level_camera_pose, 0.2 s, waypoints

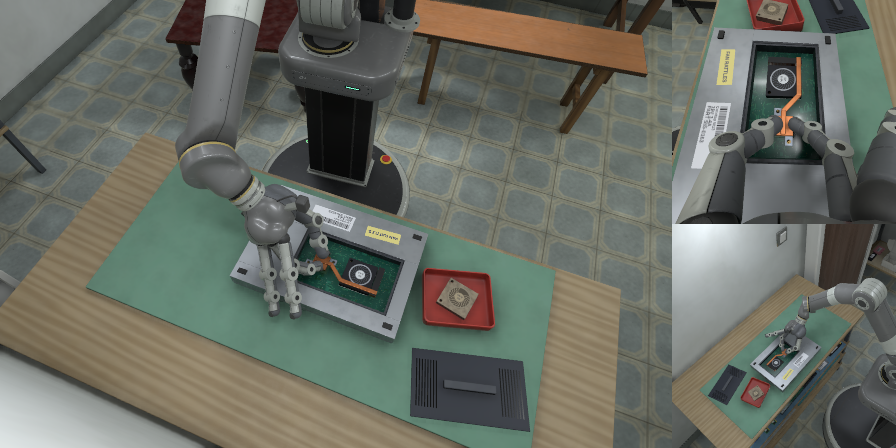R -28 736 363, 61 75 -25, -38 0 -93, 6, tips 0 -14 176, 30 126 156, 0 16 179, -30 126 155. Camera 793, 1 86 51, 100 -1 0
R493684341561575475462500407006t500500500i500500500m500500500r500500500

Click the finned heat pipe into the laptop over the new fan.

R493684341561575475462500407000t500533480m500449465
